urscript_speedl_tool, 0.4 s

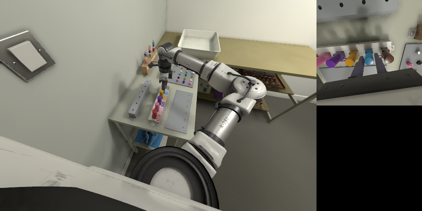R 35 466 512, 0 100 0, 13 0 99, 30. Camera 544, 0 79 61, 100 0 0

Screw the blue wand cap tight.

speedl(in_tool([0.000, 0.000, 0.000, 0.00, 0.00, -0.76]), a=5)
rq_move(216)
